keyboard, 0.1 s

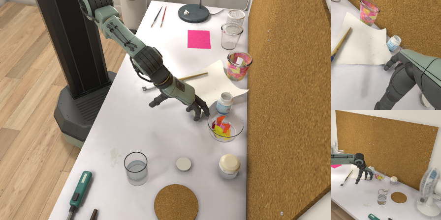R 49 752 639, -12 99 5, 99 12 -5, 115, tips 17 -37 136, 27 98 150, 5 167 137, -16 125 145. Camera 786, 0 77 64, 100 -1 0

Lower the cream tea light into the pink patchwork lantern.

> f3 w2
